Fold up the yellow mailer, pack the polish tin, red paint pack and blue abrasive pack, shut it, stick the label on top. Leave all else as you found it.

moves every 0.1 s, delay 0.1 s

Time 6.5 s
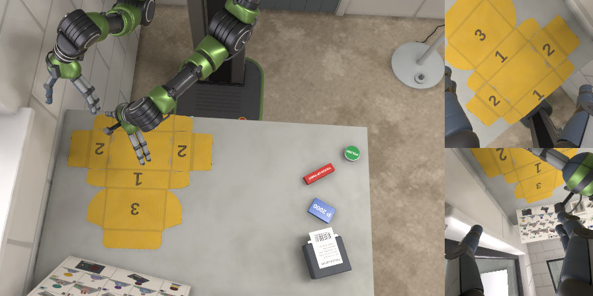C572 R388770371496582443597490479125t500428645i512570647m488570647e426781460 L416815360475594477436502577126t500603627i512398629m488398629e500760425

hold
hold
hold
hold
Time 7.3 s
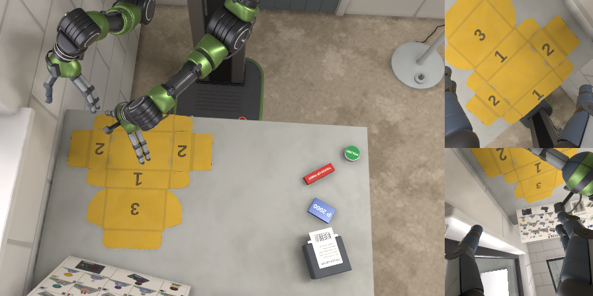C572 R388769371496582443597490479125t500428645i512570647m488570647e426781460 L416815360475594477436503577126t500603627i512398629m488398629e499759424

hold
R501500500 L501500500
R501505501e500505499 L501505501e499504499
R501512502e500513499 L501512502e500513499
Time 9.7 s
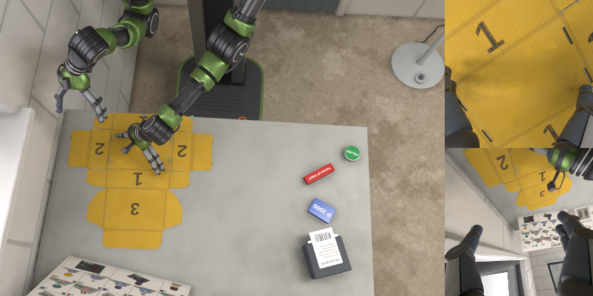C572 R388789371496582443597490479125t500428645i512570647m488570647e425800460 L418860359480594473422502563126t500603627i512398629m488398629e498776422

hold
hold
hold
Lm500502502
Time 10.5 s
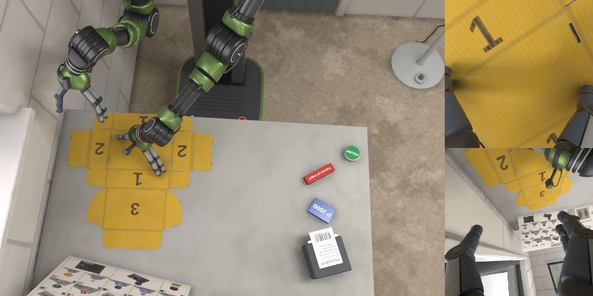C572 R388789371496582443597490479125t500428645i512570647m488570647e425800460 L418861358480594472423502563126t500603627i512398629m488397628e498777423

L525506505
L530507506500500499500
L533507506t500501499
L538507506500501499500m500501501
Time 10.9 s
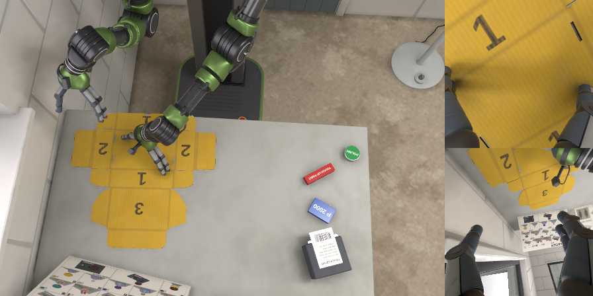C572 R388789371496582443597490479125t500428645i512570647m488570647e425800460 L425861359480594472422502563126t500601628i512398629m488398629e505783427

L541507506t500502499
L545507507t500501499
L548506507
L551505507501501500500
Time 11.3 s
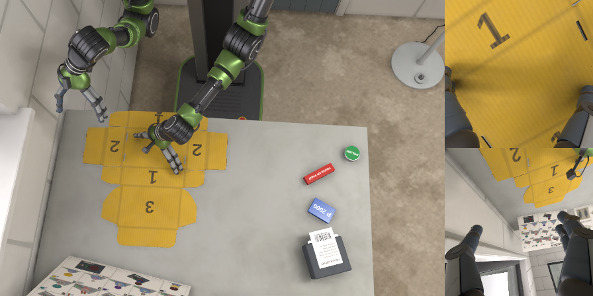C572 R388789371496582443597490479125t500428645i512570647m488570647e425800460 L438861360480594472423503564126t500606624i512398629m488397628e514790433

L552505507t500497502
L552506507t500498502
L551506507500501500500
L549506507t500499501
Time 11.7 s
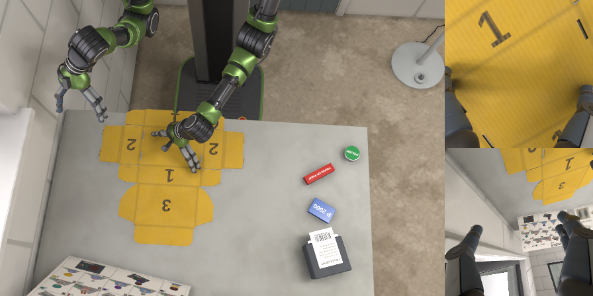C572 R388789371496582443597490479125t500428645i512570647m488570647e425800460 L454861362479594472423502564126t500604626i512398629m488397628e524795440

L546506507m500503502
L541505507t500496503
L537505506501501499500
L532506506t500496503
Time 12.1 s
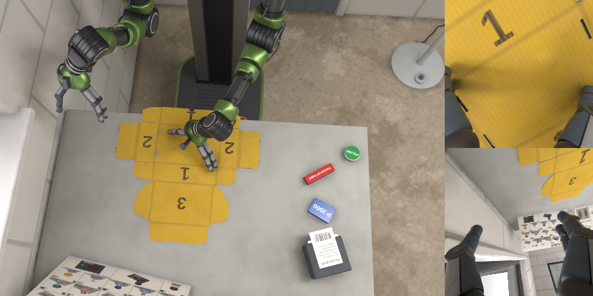C572 R388789371496582443597490479125t500428645i512570647m488570647e425800460 L467861363479594472424503565126t500604626i512398629m488398629e530798445

L528506505
L525507505
L522507504501500499500
L516507504
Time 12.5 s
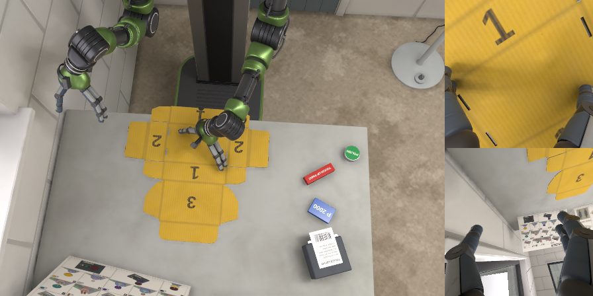C572 R388789371496582443597490479125t500428645i512570647m488570647e425800460 L476861364479594472425502566126t500602627i512398629m488399629e532799448

hold
Lm500501500
Lt500499501m500500501
Lm500499500
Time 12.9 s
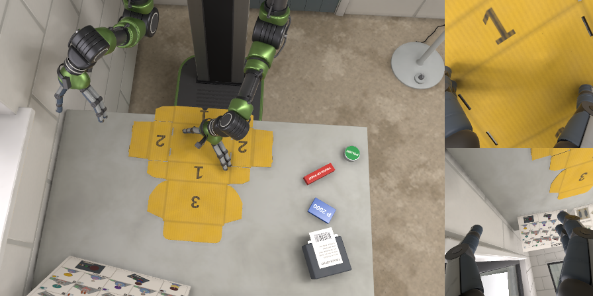C572 R388789371496582443597490479125t500428645i512570647m488570647e425800460 L478861364479594473425502566126t500602627i512398629m488399629e533799448

hold
L506506503500500500500
L508506503500499500500m500503502
L511506503
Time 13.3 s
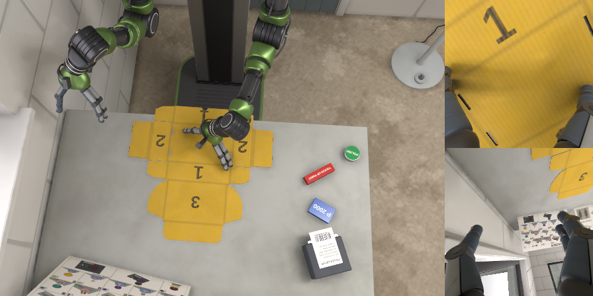C572 R388789371496582443597490479125t500428645i512570647m488570647e425800460 L478861364479594473424502565126t500604626i512398629m488395627e533799448

L513505502m500504503
L515505502t500497503m500504503
L516506501m500504503
L515506501501499499500t500496504
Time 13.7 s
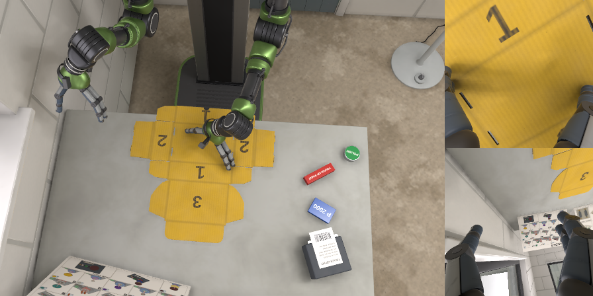C572 R388789371496582443597490479125t500428645i512570647m488570647e425800460 L481861364480594472424502565126t500605625i512398629m488397628e534799449

L512506502t500495504
Lt500494505m500503502
Lt500493506
L505506502t500493505
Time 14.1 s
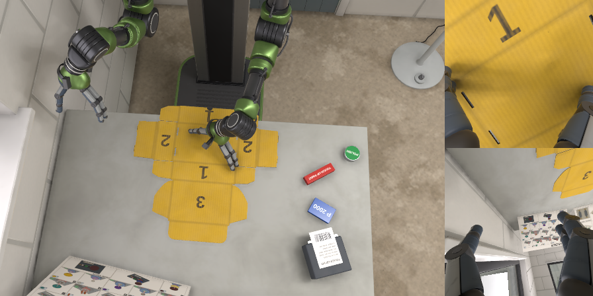C572 R388789371496582443597490479125t500428645i512570647m488570647e425800460 L484861364480594473423503564126t500604625i512398629m488398629e534799449

hold
hold
L503502502
L502494502m500502501
